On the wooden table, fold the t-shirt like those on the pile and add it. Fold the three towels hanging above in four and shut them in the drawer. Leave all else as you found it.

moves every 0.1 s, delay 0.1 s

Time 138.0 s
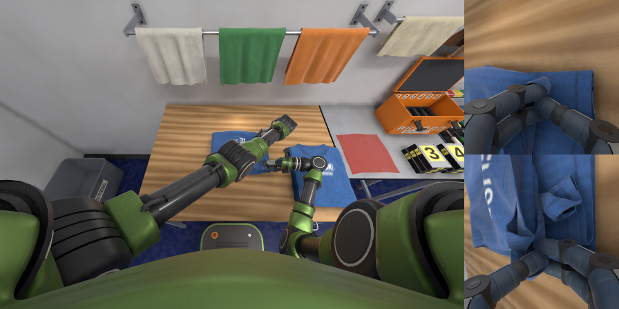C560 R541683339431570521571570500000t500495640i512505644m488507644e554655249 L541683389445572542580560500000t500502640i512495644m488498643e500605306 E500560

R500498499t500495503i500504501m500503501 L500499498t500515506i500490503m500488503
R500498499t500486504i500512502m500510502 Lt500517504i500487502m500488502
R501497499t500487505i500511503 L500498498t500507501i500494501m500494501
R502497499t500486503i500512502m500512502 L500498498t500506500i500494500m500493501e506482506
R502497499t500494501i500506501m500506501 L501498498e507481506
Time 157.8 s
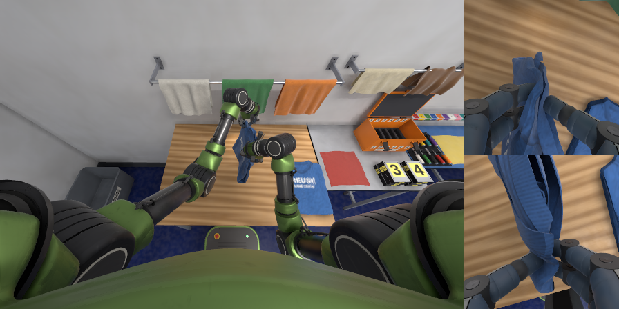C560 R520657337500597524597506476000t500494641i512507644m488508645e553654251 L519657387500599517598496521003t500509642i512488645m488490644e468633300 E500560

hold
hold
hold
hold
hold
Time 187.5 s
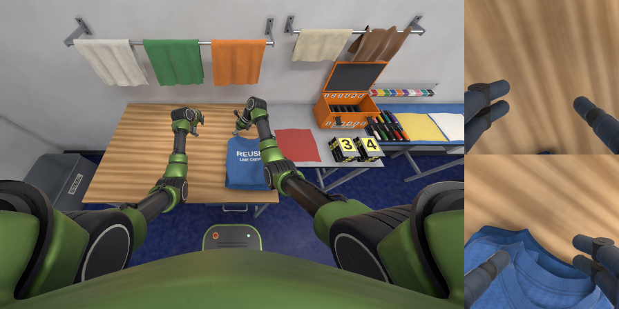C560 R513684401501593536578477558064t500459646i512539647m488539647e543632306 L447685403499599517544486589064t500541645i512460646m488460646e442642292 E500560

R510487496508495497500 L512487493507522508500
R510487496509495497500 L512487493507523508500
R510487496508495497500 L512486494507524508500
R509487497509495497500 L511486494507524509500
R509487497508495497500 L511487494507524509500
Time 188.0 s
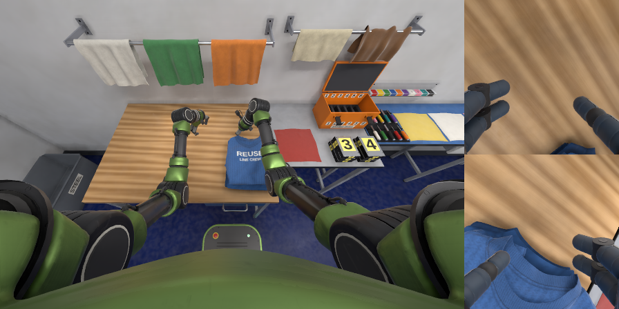C560 R516680400501589546573467560064t500459646i512539647m488539647e544637301 L451680401494596526569485570064t500541645i512460646m488460646e443644289 E500560

R509487497509495497500 L511487494507523509500
R509488497508495497500 L511488495507523508500
R508488498509495497500 L511488495507523508500
R508489498509495497500 L511488496507524508500
R508489498509495497500 L511488496507524508500
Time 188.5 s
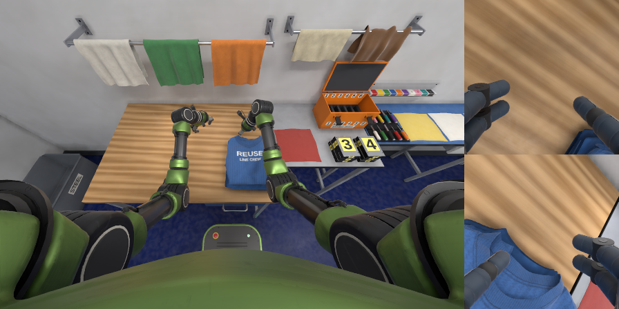C560 R519675400501583556567458561064t500459646i512539647m488539647e545640296 L456675400493593537589489544064t500541645i512460646m488460646e444645287 E500560

R508489498509495496500 L511489496507524509500
R507489498508495496500 L511489497507523508500
R506490498508495497500 L510489497507523508500
R506489498508495497500 L510489497507523508500
R506490498509495497500 L510490498507524509500
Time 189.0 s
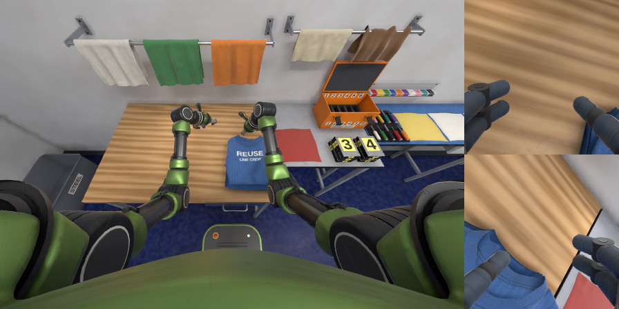C560 R522671400500576565561448560064t500459646i512539647m488539647e546643292 L460671399496588548599497513064t500541645i512460646m488460646e444645287 E500560

R505491498509494497500 L510490498508522510500
R505492499510493496500 L509491498510520512500
R504493499510492496500 L509492498512518513500
R504493499511491495500 L509494498513517514500
R504493499511491495500 L509494498514516514500
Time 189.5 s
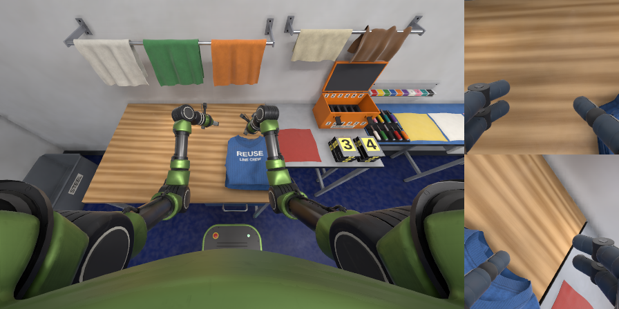C560 R524668400497567574553438558064t500459646i512539647m488539647e548645287 L463668399498581559598512486064t500541645i512460646m488460646e444645286 E500560

R504494499511490495500 L508494499514516514500
R504494500510490496500 L508494499514516514500
R504494501510490496500 L508494500514516515500
R504494501510491496500 L508494500515516515500
R504493501511491495500 L508494500515516515500
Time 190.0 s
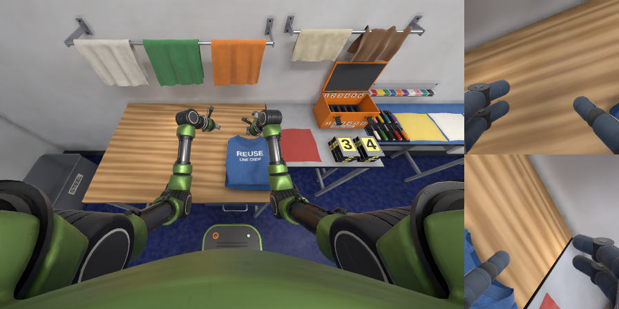C560 R525665400491557582542428555064t500459646i512539647m488539647e549647283 L466665400498568573589535470065t500541645i512460646m488460646e446647282 E500560

R504493501511491495500 L508494500514516514500
R504494502511490495500 L509494500514516514500
R504494502511490495500 L508494501514516514500
R504494503510490496500 L508495501515516514500
R504494503510491496500 L507495502515516515500
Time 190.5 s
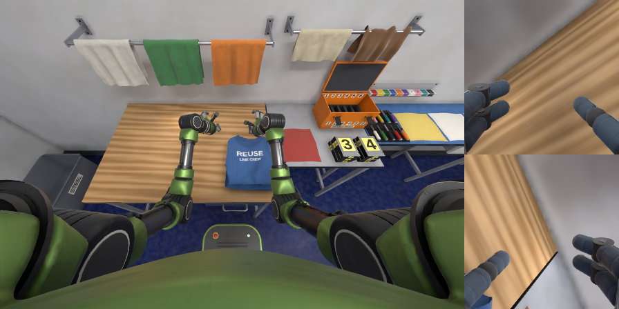C560 R527663402483545587530418548064t500459646i512539647m488539647e550649279 L470663401504553585573557461065t500541645i512460646m488460646e447649278 E500560

R503495503510491496500 L507495502514516515500
R503495503511491495500 L507494502514516515500
R503495503511490495500 L507495502514516514500
R503495503511490495500 L507495502514516514500
R503495503511490496500 L506496502515516514500
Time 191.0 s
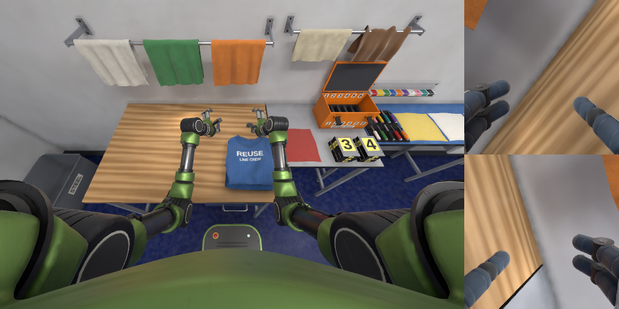C560 R528661403474534590519410540064t500459646i512539647m488539647e552649277 L473661402514538592551577461065t500541645i512460646m488460646e447650275 E500560

R503495503511491496500 L505496502515516514500
R503495504510491496500 L505496503515516514500
R503495504510491495500 L504495503514516515500
R502496504510490495500 L504496503514516515500
R502497504511490495500 L503496503514516515500
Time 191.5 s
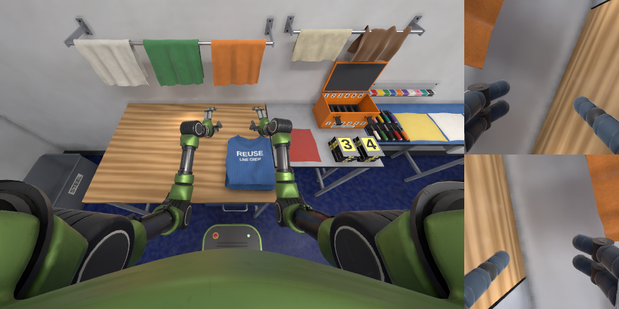C560 R528659405464524590510405529064t500459646i512539647m488539647e553650276 L475659404528524593527591469065t500541645i512460646m488460646e446650274 E500560

R502497504511490496500 L502497503514516514500
R502497504512491496500 L502497504515515514500
R501496505513492496500 L502496505516514513500
R500496508516494497500 L503495509519510510500
R500495513520497498500 L504495513522506506500
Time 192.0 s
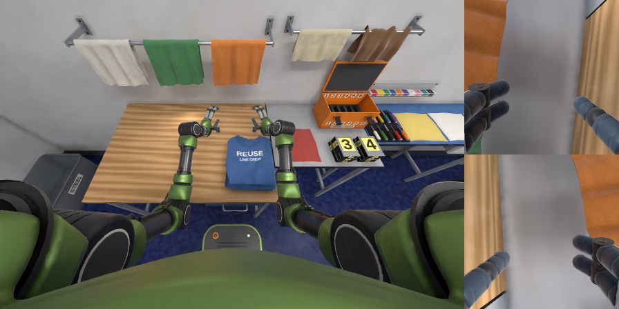C560 R529658407454512588501401514064t500459646i512539647m488539647e554650276 L476658406543513589504599484065t500541645i512460646m488460646e446650274 E500560

R500495517523499499500 L505495518524502502500
R500494520525500500500 L505495521525501500500
R499495522526500500500 L504495524526500500500
R499496523526500500500 L503496526526500500500
R499498522523501500500 L502498525524499500500
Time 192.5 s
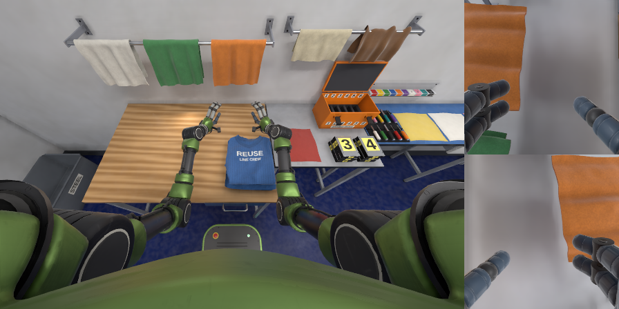C560 R528655415452485586501401484063t500459646i512539647m488539647e554650277 L478655414547485587500599516065t500541645i512460646m488460646e446650275 E500560

R500499519519501500500 L500499521520499500500
R500500513513501500500 L499500514513499500500
R500499506508501500500
R500499501 L499499502503499500500
hold
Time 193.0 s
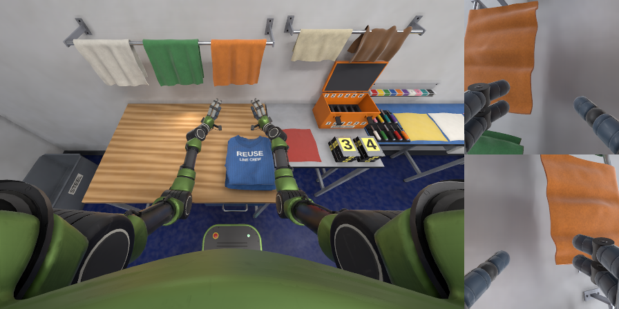C560 R528655420452467582501407463064t500459646i512539647m488539647e554647282 L479655420547468582500593537065t500541645i512460646m488460646e446647281 E500560

hold
hold
hold
hold
hold
R499499499
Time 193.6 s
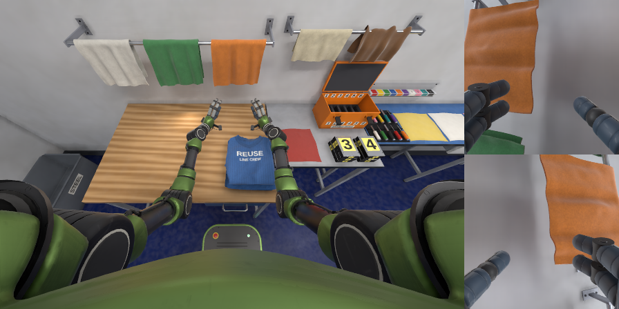C560 R528655421452467581501407463064t500459646i512539647m488539647e554647282 L479655420546467582500593537065t500541645i512460646m488460646e446647282 E500560

hold
R499499499
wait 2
R500496501 L500497502501500500500t500499500m500501500
R500493505501500500500i500499500m500499500 L499495505i500501500
R500489509503500500500t500501500i500499500m500499500 L499491510503500500500t500495500i500504500m500504500
R500486513504500500500t500500499 L499489514504500500500t500499500i500501500m500501500
R500484516505500500500t500505500i500496500m500496500 L499487517505500500500t500493499i500505500m500505500
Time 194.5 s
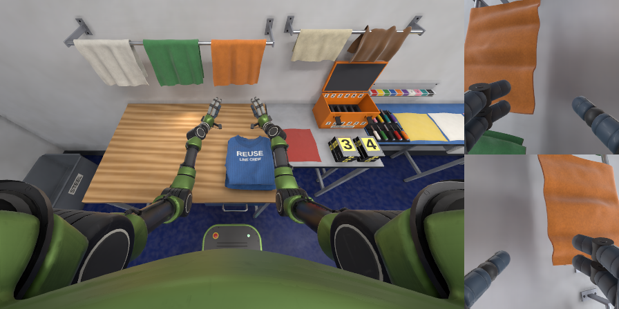C560 R528653423453466581501408461063t500459646i512539647m488539647e554647284 L478653423546466582500592539060t500539645i512462646m488461646e446647284 E500560

R500483517505500500500t500502500i500499500m500499500 L499487518505500500500t500499500i500501500m500501500
R500482517505500500500t500507499i500495499m500495499 L499486518505500500500t500501500
R500482517505500500500t500501500i500499500m500499500 L499486518505500500500t500502500
R501482517506500500500 L498485518506500500500t500501500
R501483518506500500500t500499500 L498485518506500500500t500499500
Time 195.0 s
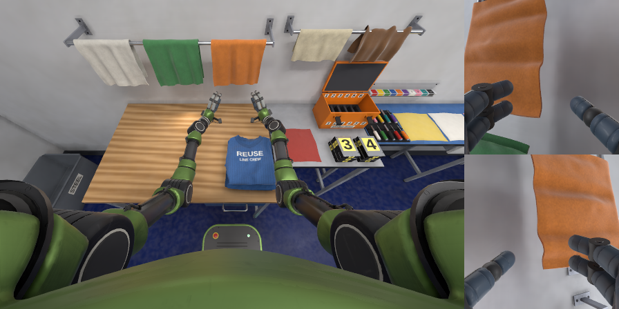C560 R528647429452460578501411455054t500464645i512535646m488535646e554643291 L478649430546460579500589545058t500538645i512463646m488463646e447643291 E500560

R501483518507501500500 L499486519507500500500t500494500i500504500m500504500
R500483518507501500500 L499486519507500500500t500498500i500502500m500503500
R500485519508501500500t500506500i500495500m500495500 L499487520508500500500t500491499i500507499m500507499
R500485520508500500500t500503500i500497500m500497500 L499487520508500500500t500499500i500502500m500502500
R500486521508500500500t500510499i500492499m500492499 L500488520508500500500t500495500i500504500m500504500
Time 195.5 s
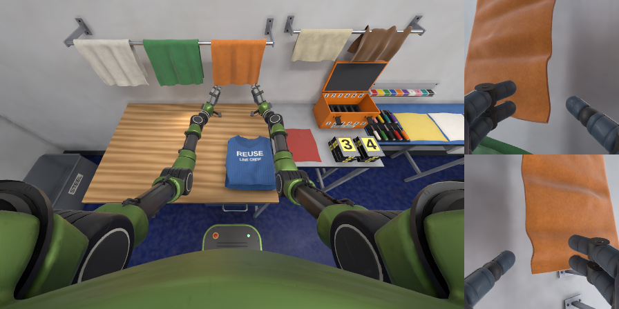C560 R528641437453453574501415447051t500466645i512534647m488534647e554638299 L478643437547453575501585553047t500532645i512467646m488468646e447637300 E500560

R500487520508500499500t500501500i500498500m500498500 L500487520508499501500t500501501i500499501m500500501
R500484514507500499500 L499484515506499501500t500501501i500500501
R501480508t500499500i500500501m500500501 L499479508505499501500t500500501
R501477501503500500500t500500501 L499476501i500502500m500502500
R500475495t500499501m500499500 L499475495t500498500i500503500m500503500
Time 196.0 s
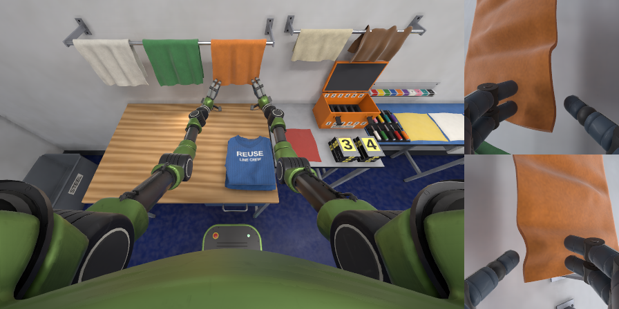C560 R528635443452447570500420439045t500469645i512531647m488531647e554631308 L478638444547447570500580561046t500531646i512468647m488468647e447628310 E500560

R500480491t500506499i500495499m500495499 L500479491t500494498i500505499m500505499
R500485489t500501500i500499500m500499500 L500485489t500499500i500502500m500502500
R500491491 L500490491t500501500
R500495494i500501500m500501500 Lm500499500
hold
